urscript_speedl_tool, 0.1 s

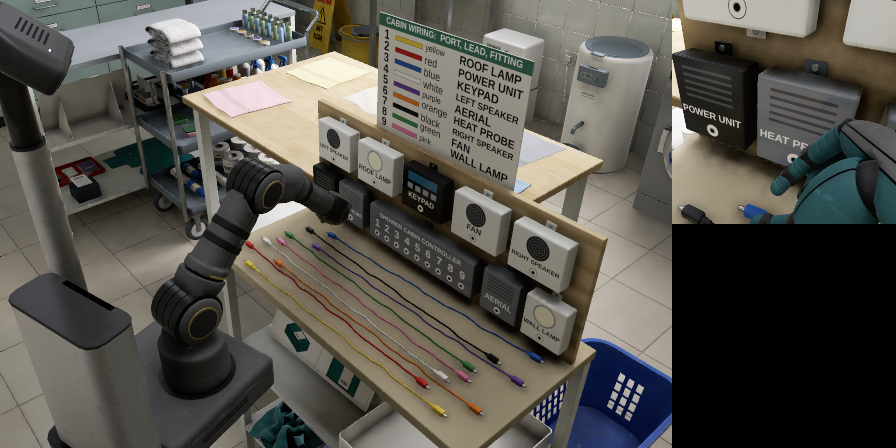R -27 952 1442, -43 77 47, 73 0 68, 10, tips 13 23 105, 13 55 105, 5 37 62. Base. Camera 1054, 0 56 83, 100 1 0

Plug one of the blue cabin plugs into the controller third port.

speedl(in_tool([-0.054, 0.049, 0.057, 0.00, 0.00, 0.00]), a=5)
rq_move(224)
set_thumb([0.000, 0.000, 0.000])
set_index([0.000, 0.000, 0.000])
set_middle([0.000, 0.000, 0.000])
set_base([0.000, 0.000, 0.00])
